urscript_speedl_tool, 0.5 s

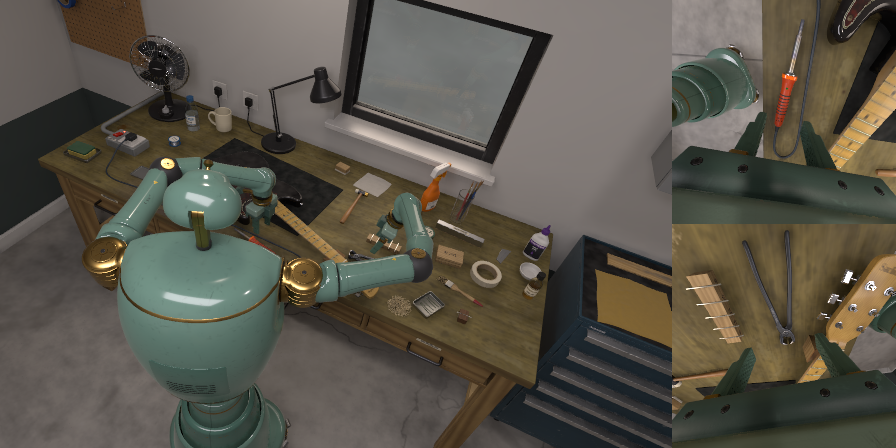R 281 1108 1075, -31 95 9, -32 -1 -95, 81. L -133 1102 1101, 0 100 0, 56 0 83, 47. Base. Camera 1225, 8 69 72, 99 -12 0

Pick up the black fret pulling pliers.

speedl(in_tool([0.041, -0.026, 0.119, -0.06, -0.02, -0.18]), a=5) # right
rq_move(205) # right
speedl(in_tool([-0.001, 0.000, 0.098, -0.01, -0.01, -0.04]), a=5) # left
rq_move(153) # left
set_base([0.000, 0.001, -0.001])
